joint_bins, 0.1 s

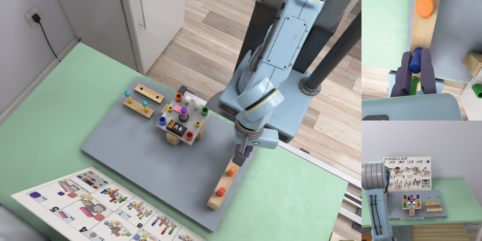R joints 4 -2 9 125 -3 45 146, 437 51 145, 31 12 -94, 37 -93 1, 14. Torso joints 352. Camera 713 26 852, -35 -20 -91, -51 86 1

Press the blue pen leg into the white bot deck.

128 128 128 128 128 128 128 0 128
